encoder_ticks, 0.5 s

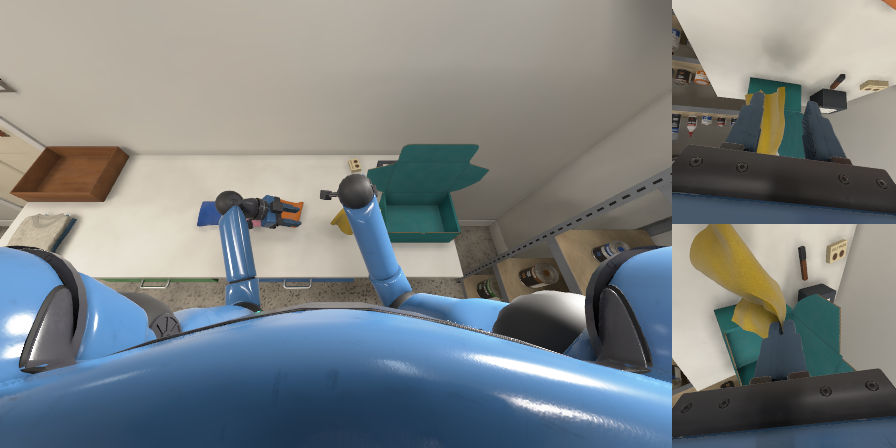R joints -31 9 127 -26 -110 97, 488 -82 291, 52 -18 -84, 85 21 48, 2. L joints 13 2 107 48 -101 -83, 474 141 182, 19 -71 -68, 98 16 10, 43. Torso joints 786. Base. Head 0 63. Camera 93 0 872, 46 0 -89, 0 -100 0
1699,2147,3492,1748,791,3147,2,2200,2070,3260,2597,895,1101,43,786,0,0,2048,2048,2764

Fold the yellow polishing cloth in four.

1703,2141,3490,1741,777,3276,5,2185,2084,3227,2649,912,959,43,786,0,0,2048,2048,2764
